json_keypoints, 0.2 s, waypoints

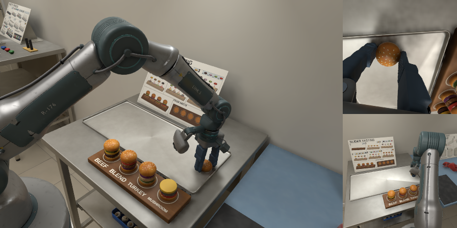R 349 -520 18, -7 9 -99, -58 80 12, 53. Base. Camera -321 -434 648, 85 4 -52, 8 -99 6
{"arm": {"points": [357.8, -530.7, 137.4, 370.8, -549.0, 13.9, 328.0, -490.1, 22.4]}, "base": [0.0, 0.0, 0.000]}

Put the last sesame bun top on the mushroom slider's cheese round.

{"arm": {"points": [358.1, -531.3, 144.7, 369.4, -547.2, 21.6, 330.0, -493.0, 29.4]}, "base": [0.2, 0.1, 0.000]}
